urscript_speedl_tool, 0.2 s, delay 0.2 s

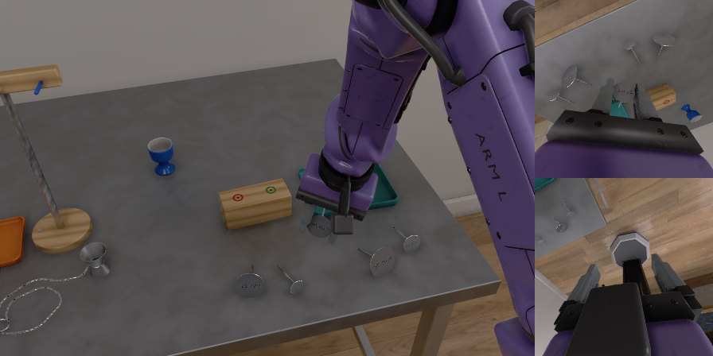R 416 327 464, 0 100 0, 100 0 3, 94. L 61 542 523, -19 97 16, -93 -23 28, 37. Camera 639, -2 65 76, 100 3 0

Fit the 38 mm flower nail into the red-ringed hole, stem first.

speedl(in_tool([0.000, 0.000, 0.000, 0.00, 0.00, 0.00]), a=5) # right
rq_move(0) # right
speedl(in_tool([-0.016, 0.161, 0.004, -0.56, 0.23, 1.15]), a=5) # left
rq_move(254) # left
